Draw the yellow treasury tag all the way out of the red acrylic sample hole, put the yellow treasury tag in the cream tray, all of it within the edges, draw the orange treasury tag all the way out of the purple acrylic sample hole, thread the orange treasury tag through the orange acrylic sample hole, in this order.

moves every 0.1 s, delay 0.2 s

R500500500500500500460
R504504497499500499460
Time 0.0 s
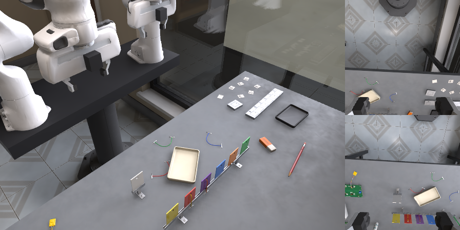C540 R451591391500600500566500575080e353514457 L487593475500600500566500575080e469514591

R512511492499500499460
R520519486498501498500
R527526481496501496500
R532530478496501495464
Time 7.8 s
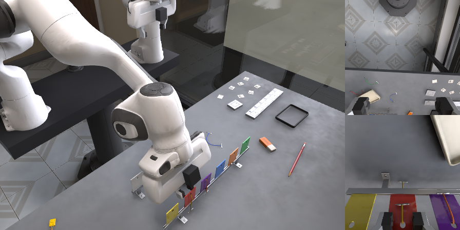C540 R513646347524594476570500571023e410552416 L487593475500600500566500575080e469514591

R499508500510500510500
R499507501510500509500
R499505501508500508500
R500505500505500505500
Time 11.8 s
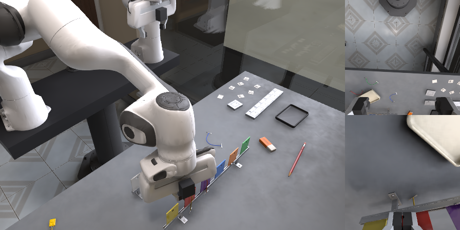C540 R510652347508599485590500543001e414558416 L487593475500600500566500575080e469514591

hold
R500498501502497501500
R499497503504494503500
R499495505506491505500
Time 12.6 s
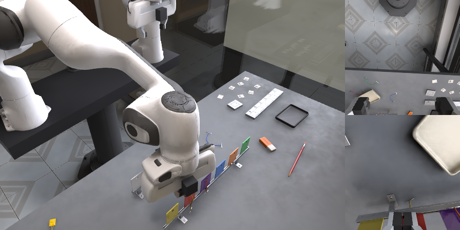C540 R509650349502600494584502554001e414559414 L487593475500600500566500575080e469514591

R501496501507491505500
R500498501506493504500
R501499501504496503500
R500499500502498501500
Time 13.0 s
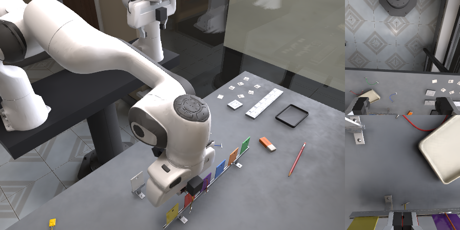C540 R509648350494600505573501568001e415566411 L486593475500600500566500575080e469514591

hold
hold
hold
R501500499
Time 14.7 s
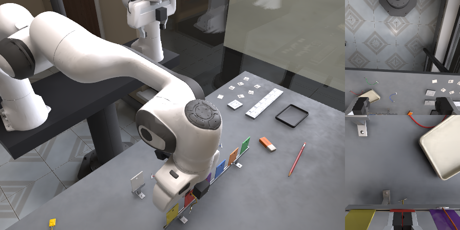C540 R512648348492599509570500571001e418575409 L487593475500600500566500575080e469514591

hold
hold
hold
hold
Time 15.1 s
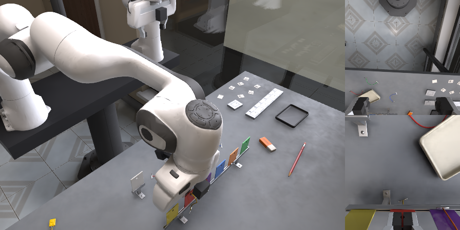C540 R512648348491599509570500571002e418575409 L486593475500600500566500575080e469514591

hold
hold
hold
hold
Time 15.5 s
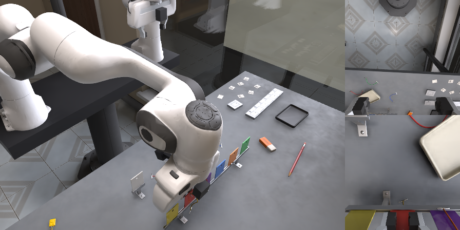C540 R512648348491599509570500571014e418575409 L487593475500600500566500575080e469514591

hold
hold
hold
R500498500500500500506
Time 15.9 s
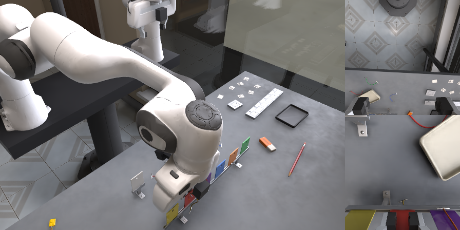C540 R512648348491599509570500571014e418575409 L487593475500600500566500575080e469514591

R500488500
R501479499499500499500
R507479494497500497500
R512489488495500495500
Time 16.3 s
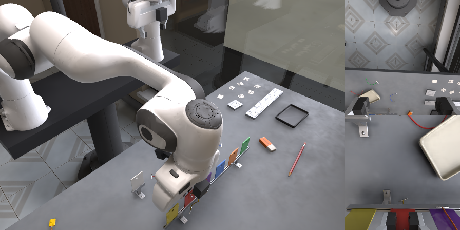C540 R512646348491599509570500571014e418575409 L487593475500600500566500575080e469514591

R513500487494500494500
R511505489494500494500
R507510495
R502514500499500499500
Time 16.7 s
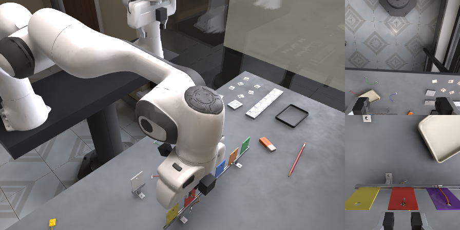C540 R516640344498600502570500571020e418575410 L487593475500600500566500575080e469514591

R500512501
R500507501
R500504500
hold
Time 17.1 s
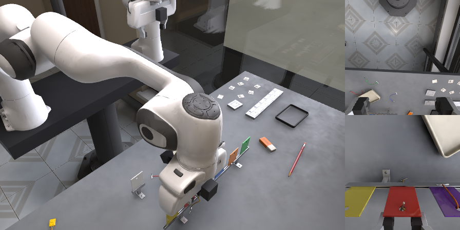C540 R517645343501600499570500571020e418576409 L487593475500600500566500575080e469514591

R500500500
hold
hold
hold
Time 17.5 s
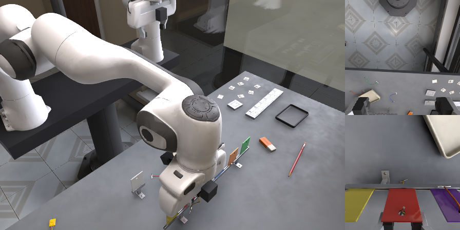C540 R517646343501600499570500571020e418576409 L487593475500600500566500575080e469514591

hold
hold
hold
hold
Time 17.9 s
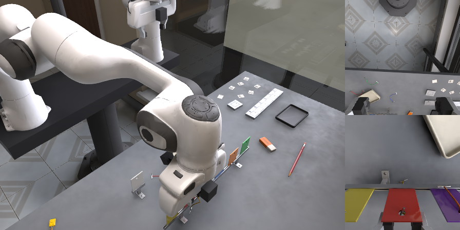C540 R517646343501600499570500571020e418576409 L487593475500600500566500575080e469514591

hold
hold
hold
hold
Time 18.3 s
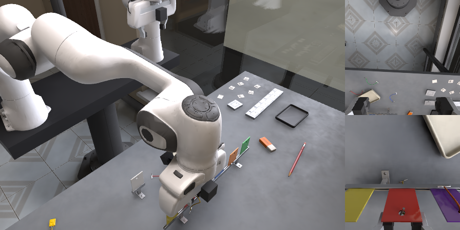C540 R517646343501600499570500571020e418576409 L487593475500600500566500575080e469514591

hold
hold
hold
hold
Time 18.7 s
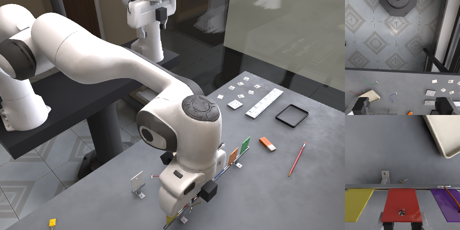C540 R517646343501600499570500571020e418576409 L487593475500600500566500575080e469514591

hold
hold
hold
hold
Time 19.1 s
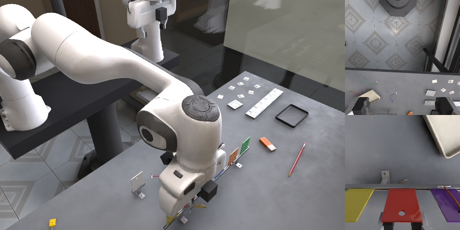C540 R517646343501600499570500571020e418576409 L487593475500600500566500575080e469514591

hold
hold
hold
hold
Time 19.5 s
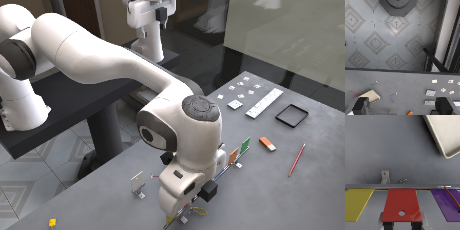C540 R517646343501600499570500571020e418576409 L487593475500600500566500575080e469514591

hold
hold
hold
hold
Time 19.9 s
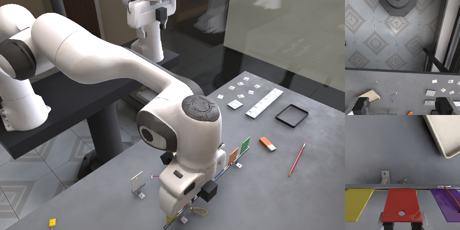C540 R517646343501600499570500571020e418576409 L487593475500600500566500575080e469514591

hold
hold
hold
hold
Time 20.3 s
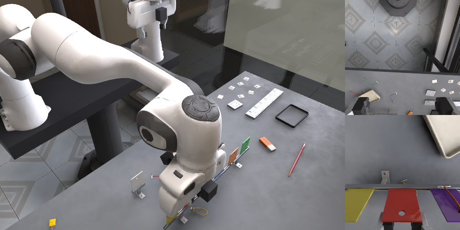C540 R517646343501600499570500571020e418576409 L487593475500600500566500575080e469514591

hold
hold
hold
hold
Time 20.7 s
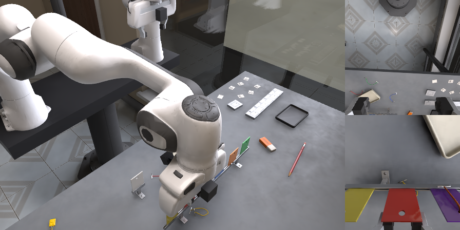C540 R517646343501600499570500571020e418576409 L487593475500600500566500575080e469514591

hold
hold
hold
hold
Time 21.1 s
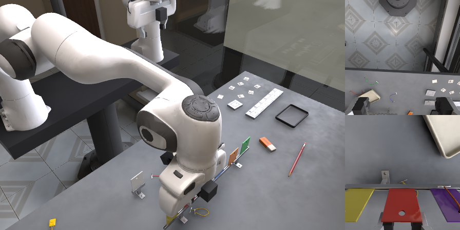C540 R517646343501600499570500571020e418576409 L487593475500600500566500575080e469514591

hold
hold
hold
hold
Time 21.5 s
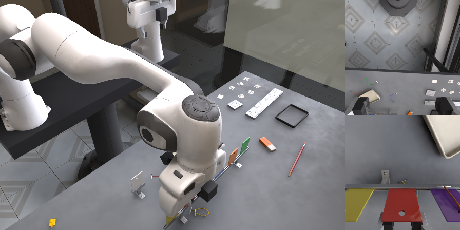C540 R517646343501600499570500571020e418576409 L487593475500600500566500575080e469514591

hold
hold
hold
hold
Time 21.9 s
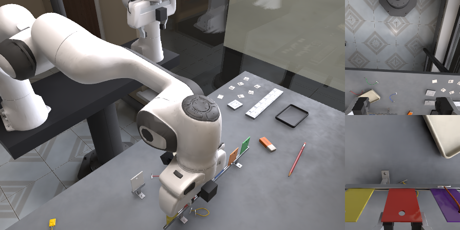C540 R517646343501600499570500571020e418576409 L487593475500600500566500575080e469514591

hold
hold
hold
hold
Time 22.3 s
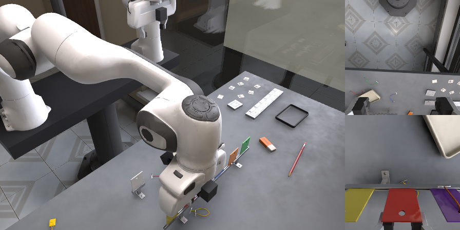C540 R517646343501600499570500571020e418576409 L487593475500600500566500575080e469514591

hold
hold
hold
hold
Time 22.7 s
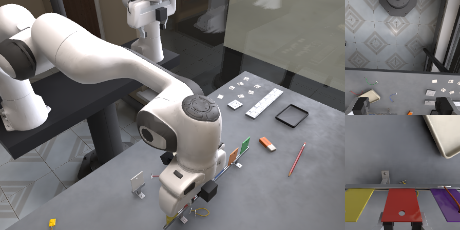C540 R517646343501600499570500571020e418576409 L487593475500600500566500575080e469514591

hold
hold
hold
R508508500497500497530
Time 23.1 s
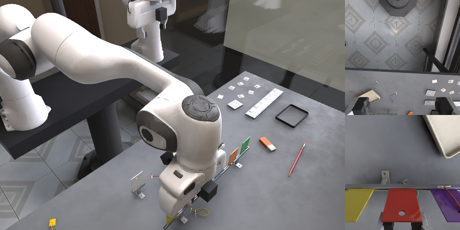C540 R517646343501600499570500571020e418576409 L487593475500600500566500575080e469514591

R517516499495500495500
R521523499494500494500
R520524497494500494500
R514522498495500496500
